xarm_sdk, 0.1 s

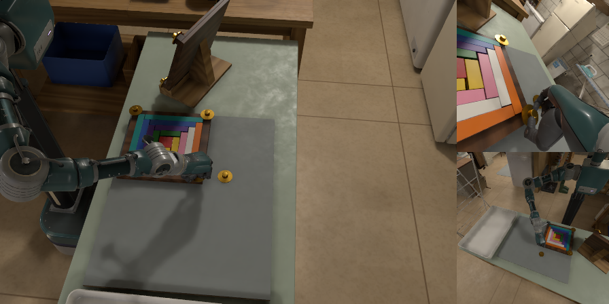R 575 -206 43, 11 0 -99, 74 67 8, 5, tips 18 32 106, 18 60 107, 7 45 62, -10 42 56, -22 42 51. Base. Camera 750 -902 1144, -7 59 -81, 99 12 -1
arm.set_servo_cartesian([575.3, -205.6, 42.9, 175.6, 4.2, 131.7])
arm.set_gripper_position(48)
arm.move_thumb(18.1, 32.3, 105.6)
arm.move_index(18.2, 60.2, 107.0)
arm.move_middle(6.6, 45.2, 62.5)
arm.move_ring(-10.1, 42.2, 56.0)
arm.move_little(-22.0, 42.0, 50.9)
base.move(0.0, 0.0, 0.0)

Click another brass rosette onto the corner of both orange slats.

arm.set_servo_cartesian([576.0, -205.1, 46.1, 175.9, 4.1, 131.8])
arm.set_gripper_position(0)
arm.move_thumb(18.6, 37.3, 104.0)
arm.move_index(19.4, 52.8, 104.5)
arm.move_middle(6.6, 44.4, 63.0)
arm.move_ring(-10.2, 42.4, 55.9)
arm.move_little(-21.4, 41.6, 51.2)
base.move(0.2, -0.1, 0.0)
